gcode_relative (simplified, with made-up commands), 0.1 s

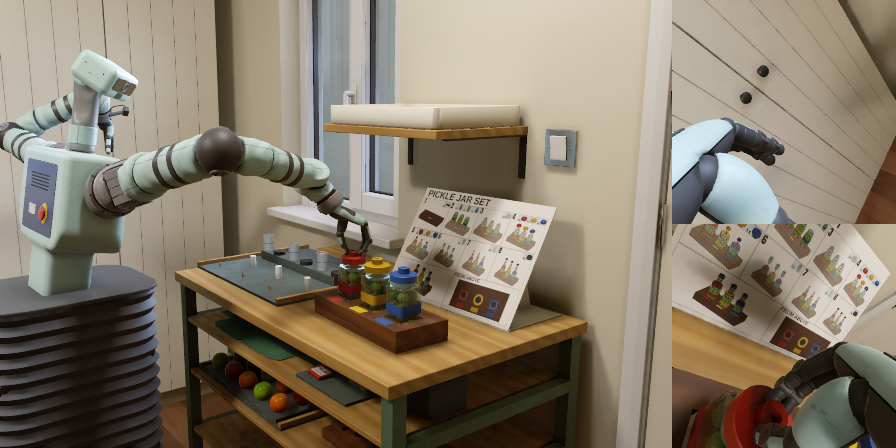R 502 -498 159, 0 0 -100, 81 -58 1, 16, tips 14 25 104, 20 53 105, 6 54 105. L 305 469 346, 0 -1 -100, -41 -91 1, 81, tips 13 10 103, 18 -89 104, 3 -90 105. Base. Camera -505 -1668 525, 62 76 -19, 77 -63 -1

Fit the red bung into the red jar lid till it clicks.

T1 G91 G1 X-0.4 Y0.3 Z2.9 A0.0 B0.0 C0.0 S0.6
